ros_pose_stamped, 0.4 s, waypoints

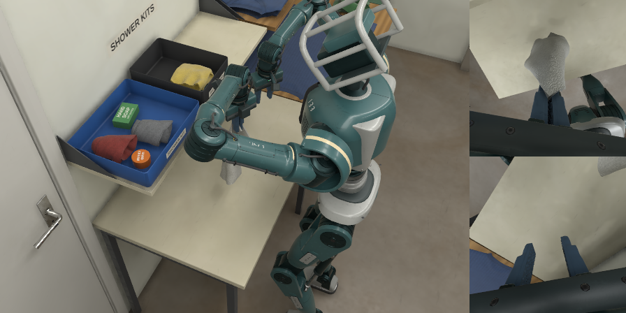R 347 -156 1077, 8 -5 -100, 57 82 0, 40. L 344 72 1140, -1 0 -100, -50 -87 0, 3. Base. Camera -107 1062 2255, 28 -59 -76, -91 -41 -1
right_pose: {position: {x: 0.3465, y: -0.1557, z: 1.0766}, orientation: {x: 0.298, y: 0.954, z: -0.015, w: 0.044}}
right_gripper: {position: 0.0396}
left_pose: {position: {x: 0.3436, y: 0.0716, z: 1.1396}, orientation: {x: 0.966, y: -0.259, z: -0.003, w: 0.002}}
left_gripper: {position: 0.0031}
base: {forward: 0.0000, left: 0.0000, turn_left: 0.000}

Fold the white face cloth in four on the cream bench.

right_pose: {position: {x: 0.3465, y: -0.1557, z: 1.0846}, orientation: {x: 0.298, y: 0.954, z: -0.015, w: 0.044}}
left_pose: {position: {x: 0.3436, y: 0.0716, z: 1.1476}, orientation: {x: 0.966, y: -0.260, z: -0.003, w: 0.002}}
left_gripper: {position: 0.0043}
base: {forward: 0.0000, left: -0.0001, turn_left: 0.000}
